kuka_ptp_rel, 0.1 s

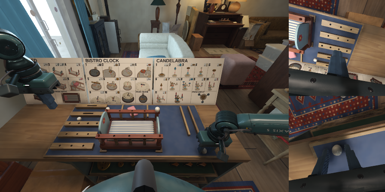R joints 91 63 -124 121 -108 62 -117, 342 -275 35, 0 -1 -100, 1 100 -1, 35. L joints 122 70 -113 113 102 -91 41, 400 329 266, 1 0 -100, 0 100 0, 0. Torso joints 485. Base. Head 0 41. Camera 114 0 561, 75 0 -66, 0 -100 0

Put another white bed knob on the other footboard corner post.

R: PTP_REL {A1 -0.05, A2 -0.01, A3 -0.02, A4 -0.04, A5 -0.04, A6 -0.06, A7 0.00}
L: GRIP(0.2)
